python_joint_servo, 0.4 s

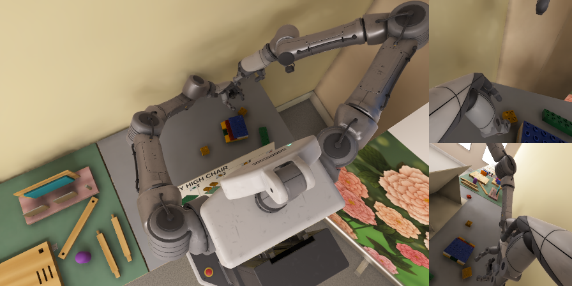R joints 93 83 -110 131 108 -25 -28, 494 -239 255, -3 2 -100, 25 97 2, 35, tips 14 15 125, 16 86 127, 7 47 80, -11 43 71. L joints 67 7 -108 51 -7 34 127, 510 -228 60, -61 -32 -73, -47 88 0, 28, tips 14 -20 134, 16 -82 135, 7 -47 80, -11 -43 71. Torso joints 815. Base. Camera 16 186 1335, 28 -18 -94, -45 -89 4
right.servo_j([1.623, 1.446, -1.920, 2.283, 1.892, -0.437, -0.495])
right.gripper.move(0.035)
right.move_thumb(0.014, 0.015, 0.125)
right.move_index(0.016, 0.086, 0.127)
right.move_middle(0.007, 0.047, 0.080)
right.move_ring(-0.011, 0.043, 0.071)
left.servo_j([1.175, 0.127, -1.886, 0.890, -0.122, 0.587, 2.208])
left.gripper.move(0.028)
left.move_thumb(0.014, -0.020, 0.134)
left.move_index(0.016, -0.082, 0.135)
left.move_middle(0.007, -0.047, 0.080)
left.move_ring(-0.011, -0.043, 0.071)
torso.move(0.815)
base.move(0.000, 0.000, 0.000)

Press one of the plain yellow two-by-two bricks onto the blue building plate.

right.servo_j([1.624, 1.445, -1.921, 2.284, 1.890, -0.436, -0.493])
right.move_index(0.016, 0.085, 0.127)
right.move_middle(0.006, 0.047, 0.080)
left.servo_j([1.157, 0.116, -1.888, 0.884, -0.124, 0.577, 2.197])
left.move_middle(0.007, -0.047, 0.081)
